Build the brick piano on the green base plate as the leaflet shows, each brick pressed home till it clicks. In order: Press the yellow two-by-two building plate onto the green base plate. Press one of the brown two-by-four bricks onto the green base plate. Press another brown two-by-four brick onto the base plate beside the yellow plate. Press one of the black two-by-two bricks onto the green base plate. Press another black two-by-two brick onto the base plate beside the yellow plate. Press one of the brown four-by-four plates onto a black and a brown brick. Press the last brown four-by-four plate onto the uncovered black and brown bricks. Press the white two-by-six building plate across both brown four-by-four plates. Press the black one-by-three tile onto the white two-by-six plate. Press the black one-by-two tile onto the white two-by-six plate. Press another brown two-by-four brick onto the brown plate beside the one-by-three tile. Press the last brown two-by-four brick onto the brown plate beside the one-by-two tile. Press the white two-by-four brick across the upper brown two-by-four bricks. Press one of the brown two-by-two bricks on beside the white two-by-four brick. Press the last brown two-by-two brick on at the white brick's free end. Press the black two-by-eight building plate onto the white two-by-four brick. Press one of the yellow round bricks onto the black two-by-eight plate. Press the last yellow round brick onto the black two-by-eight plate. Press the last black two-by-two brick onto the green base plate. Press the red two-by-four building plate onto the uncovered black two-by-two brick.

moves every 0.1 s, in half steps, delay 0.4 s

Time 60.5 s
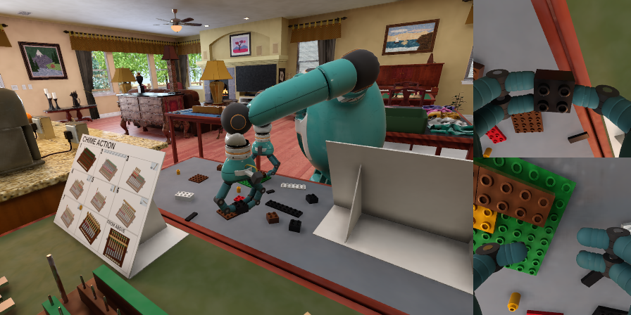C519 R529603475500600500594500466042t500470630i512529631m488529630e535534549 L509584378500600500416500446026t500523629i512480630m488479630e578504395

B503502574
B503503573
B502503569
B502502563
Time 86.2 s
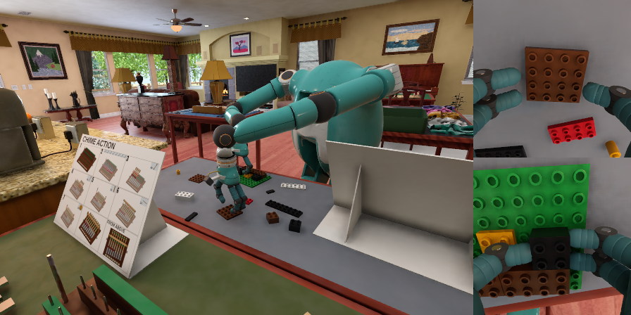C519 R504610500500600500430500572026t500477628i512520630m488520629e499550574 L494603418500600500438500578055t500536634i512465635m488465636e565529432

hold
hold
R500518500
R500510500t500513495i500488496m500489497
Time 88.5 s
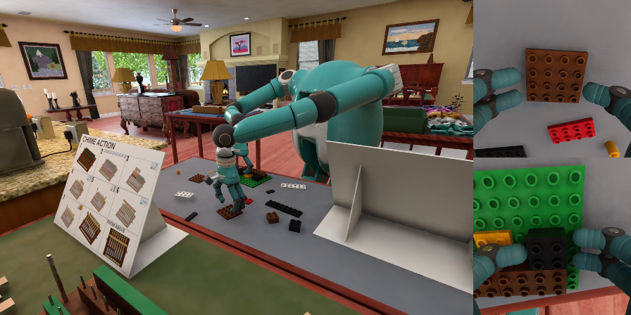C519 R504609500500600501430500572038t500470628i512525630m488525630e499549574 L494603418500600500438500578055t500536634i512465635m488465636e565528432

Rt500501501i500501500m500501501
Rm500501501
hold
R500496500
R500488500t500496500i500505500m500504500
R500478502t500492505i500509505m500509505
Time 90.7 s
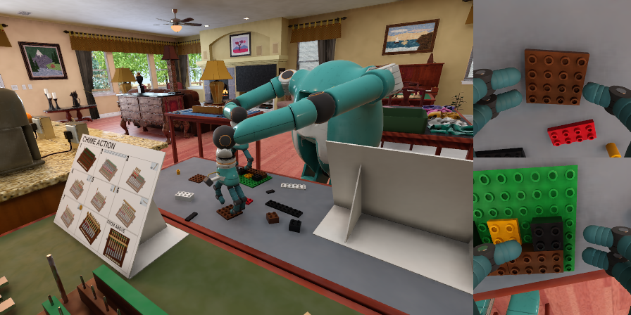C519 R504602500500600501430499572054t500464634i512535635m488535635e497546574 L494605418500600500438500578055t500536634i512465635m488465636e564530434

hold
L502510498t500495497
hold
Lt500499500
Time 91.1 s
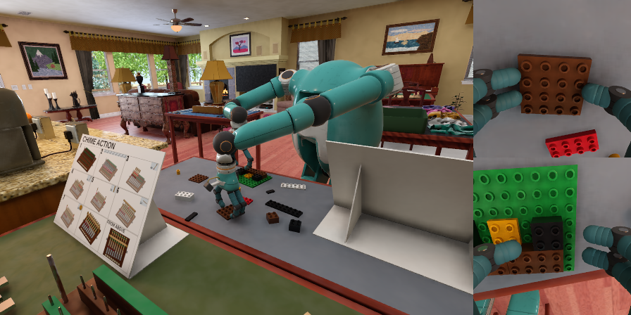C519 R505602501500600501430499572054t500464634i512535635m488535635e497546574 L493608419499600500438499579054t500535633i512465635m488465636e564532437

Lt500499501i500503500m500503500
Lt500498501i500505499m500505499
hold
Li500503500m500503500
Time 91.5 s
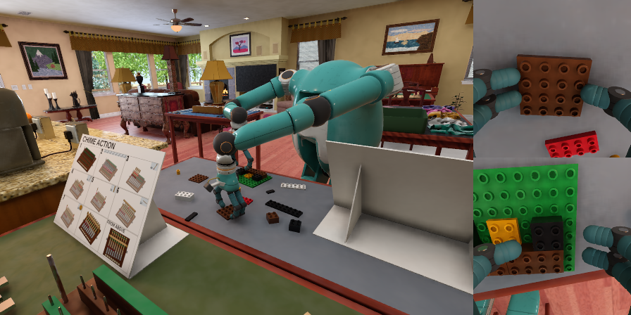C519 R505603501500600501430500572054t500464634i512535635m488535635e497546574 L493608419500600500438500579053t500533630i512464635m488464635e563532437

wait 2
R494492499 L502504498
R488484497500498500500 L502502498
R467486492500496500500
R443494489500492500500 L502502500
R420498484500490500500
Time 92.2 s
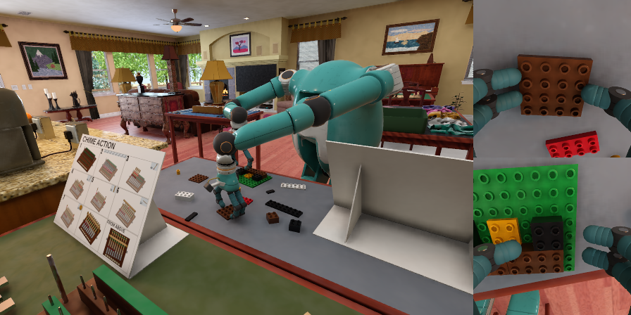C519 R504602501500600501430499572054t500464634i512535635m488535635e497545574 L493608419500600500438500579052t500534631i512465635m488465635e564532436

R404500480498490500500 L500502498
R398500479498488500500
R398500481500488502500
R398500479500488502500 L502500500
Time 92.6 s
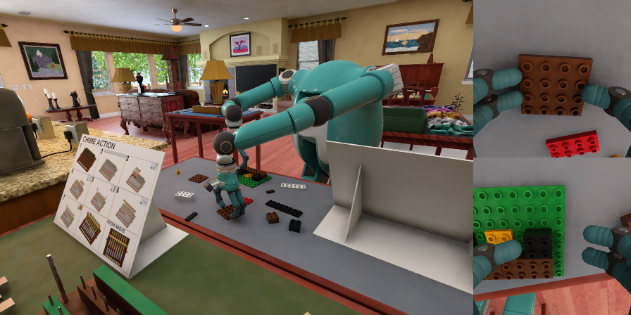C519 R495600499500600501427500569054t500464634i512535635m488535635e496542572 L493608419500600500438500579051t500534632i512466635m488466635e564532436

R402502480500488502500
R420508484500490502500 L500498498t500497499
R441516489500492502500 L500494498t500496499
R466522494 L502488502500496500500i500502499m500502499
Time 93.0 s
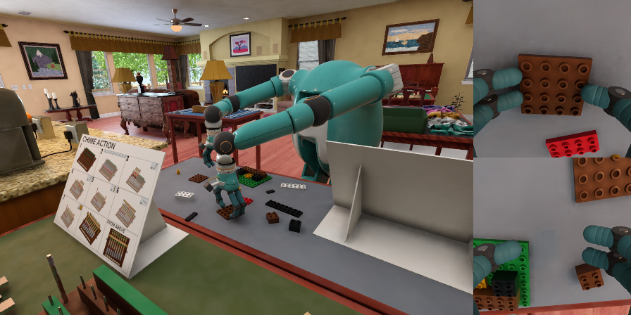C519 R472600494501600500422500562054t500464634i512535635m488535635e496538563 L493608419500600500438500579051t500534632i512466635m488466635e564532436

R486520497500498502500 L503482507500488500500
R498514500 L509478523500478500500t500497499i500503499m500503499
L519478541500468498500
L531478561500456498500
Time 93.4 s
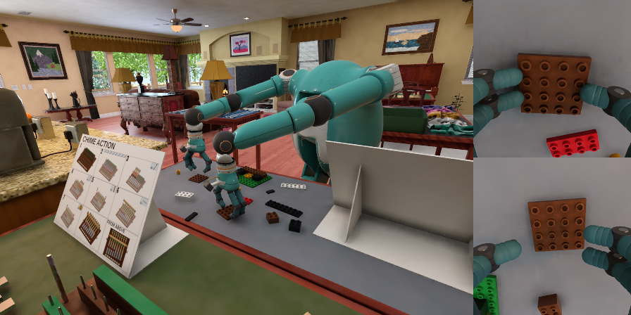C519 R456602491501600500418500557054t500464634i512535635m488535635e497537552 L493607418500600500438500578050t500533632i512466635m488466636e564531434

L536480576500446498500
L539480581500442498500
L538482585500442498500
L538482585500442498500
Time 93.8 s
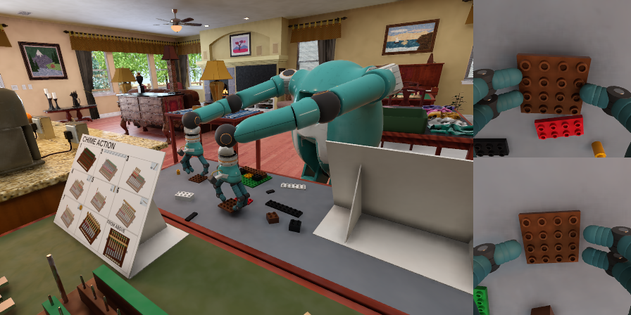C519 R456604491500600500417500556054t500464634i512535635m488535635e498537552 L496602425500600500423500564050t500533632i512466635m488466635e569526425

L538482585500442498500
L540482583500442498500
L540486583502442498500
L538490583500442498500
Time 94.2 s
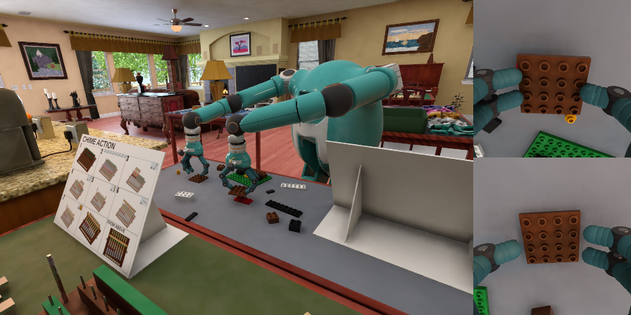C519 R456604491500600500417500556054t500464634i512535635m488535635e498537552 L504598443500600499404500526050t500533632i512466635m488466635e572521420

L538494585500440498500
L538502585500442498500
L537508580500444498500
L532512567500452498500
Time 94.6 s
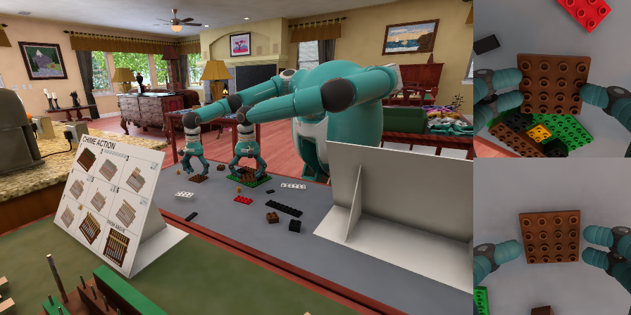C519 R456604491500600500417500556054t500464634i512535635m488535635e498537552 L513595462500600500401500483050t500533632i512466635m488466635e571519421

L523518550500462498500
L512520527500474500500e491508514
L506518510500484500500e496504507
L502512502
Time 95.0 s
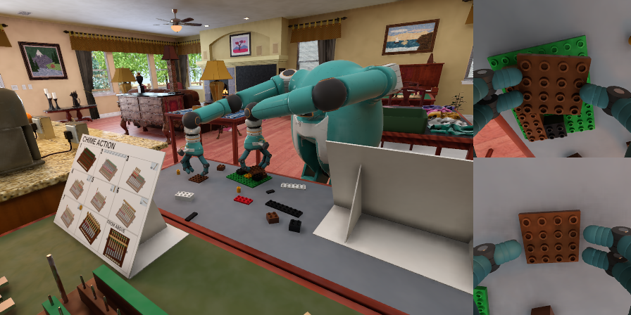C519 R456604491500600500417500556054t500464634i512535635m488535635e498537552 L520595480500600500417500444050t500533632i512466635m488466635e567520427

L500504500502498500500
hold
hold
hold
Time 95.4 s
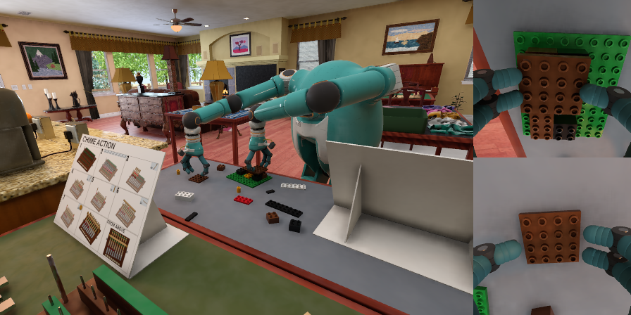C519 R456604491500600500417500556054t500464634i512535635m488535635e498537552 L523599485500600500428500430050t500533632i512466635m488466635e566521429

hold
hold
R498498500
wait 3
R503504503
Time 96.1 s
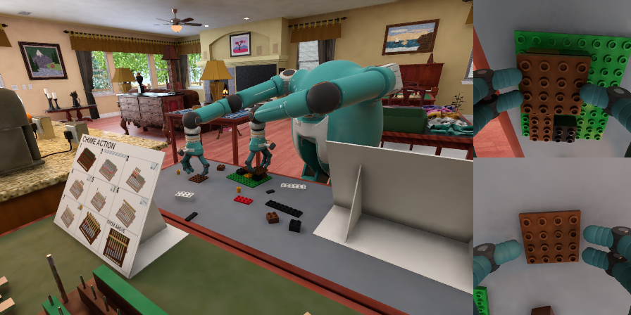C519 R456604491500600500417500556054t500464634i512535635m488535635e498537552 L523600485500600500429500430050t500533632i512466635m488466635e566521428

R507508506
R505520505500498500500
R502528502
R500528500
R500518500
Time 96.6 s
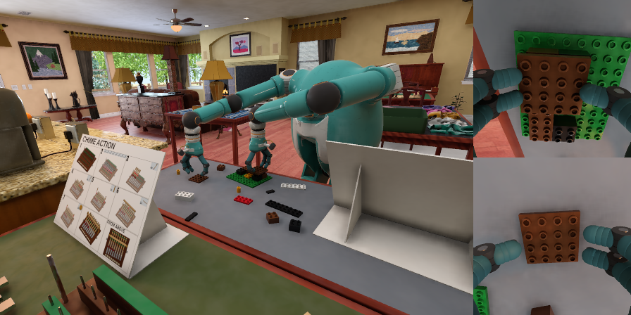C519 R456605491500600500417500556054t500464634i512535635m488535635e498538553 L523600485500600500429500430050t500533632i512466635m488466635e566521428

hold
hold
R500504500t500502498i500499500m500499500
Rt500505498i500497500m500497500
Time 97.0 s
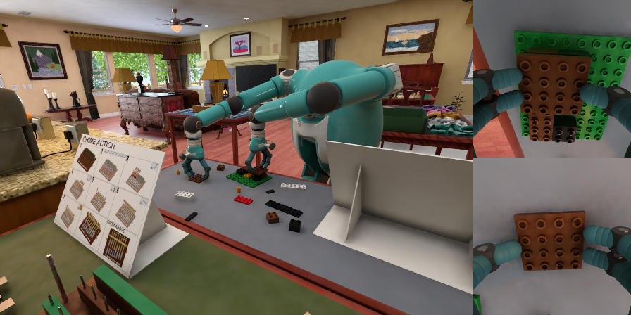C519 R456610492500600500417500555054t500464634i512535635m488535635e499540552 L523600485500600500429500430050t500533632i512466635m488466635e566521428

Rt500505498
hold
Ri500497499m500497499
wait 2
L498498500498502500500
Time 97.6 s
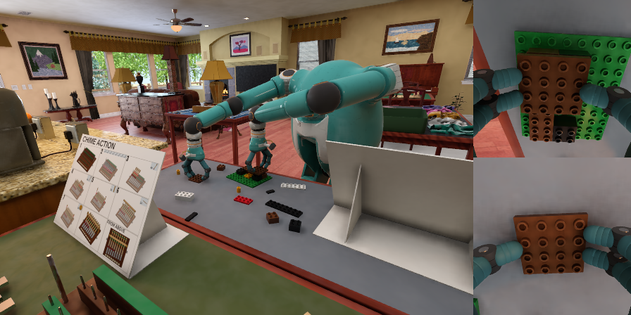C519 R456610491500600500417500555053t500465633i512535634m488535635e499540552 L523600485500600500429500430050t500533632i512466635m488466635e566522428

R500500500e496492501 L496496499498502502500
L498496500
hold
L500498500500502500500
hold
R500500500
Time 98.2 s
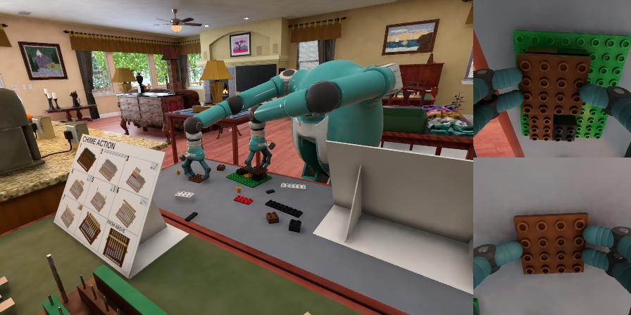C519 R456610491500600500417500555053t500465633i512535634m488535635e498539552 L523599485499600499428499431050t500533632i512466635m488466635e566521429

hold
R500498500
hold
R500496500
R500494500
R500490500500494500500
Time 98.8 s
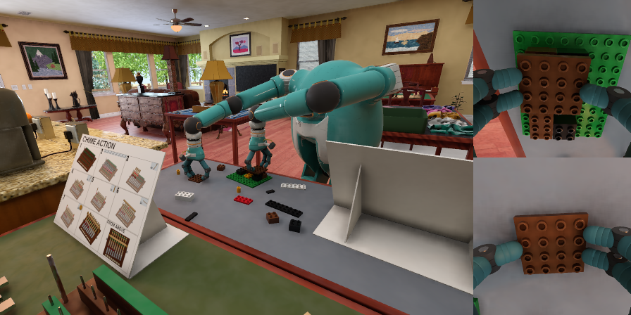C519 R456610491500600500417500555053t500465633i512535634m488535635e498539552 L523599485499600499427499431050t500533632i512466635m488466635e566521429

R500486502500486500500
R500476502500472500500
R502466502500460500500
R507456504500450500500
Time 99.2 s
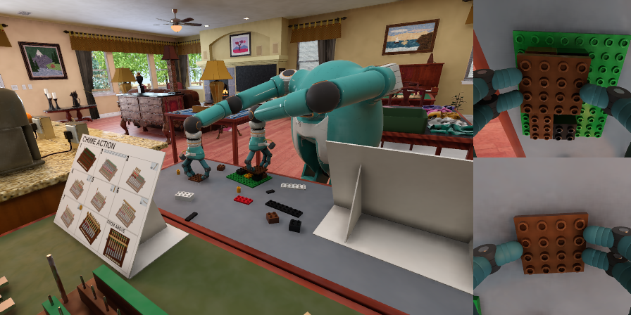C519 R456609491500600500416500555053t500465633i512535634m488535635e498539553 L523599485499600499427499431050t500533632i512466635m488466635e566521429

R513452507500442500500
R518452510500438500500
R520454513500438498500
R521456515502438498500
